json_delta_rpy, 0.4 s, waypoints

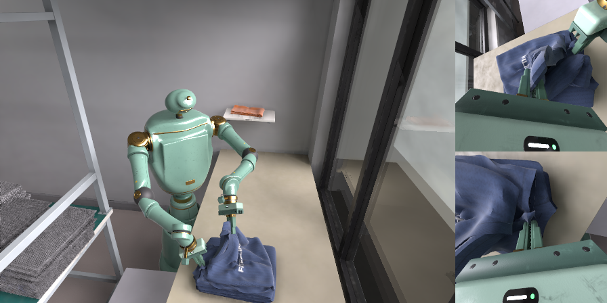R 634 -175 876, 14 33 -93, -37 -86 -36, 3. L 653 -30 1007, 63 -32 -71, -77 -40 -50, 6. Base. Camera 1395 -517 1877, -75 47 -47, 53 85 1

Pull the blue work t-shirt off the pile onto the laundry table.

{"right": {"position": {"x": -0.3, "y": -3.0, "z": 9.0}, "rotation": {"roll": -0.2, "pitch": 0.1, "yaw": 0.0}, "grip": 0.02}, "left": {"position": {"x": 0.3, "y": -0.4, "z": 0.0}, "rotation": {"roll": 0.1, "pitch": 0.0, "yaw": -0.1}, "grip": 0.04}, "base": {"forward": -0.3, "left": 0.0, "turn_left": 0.0}}
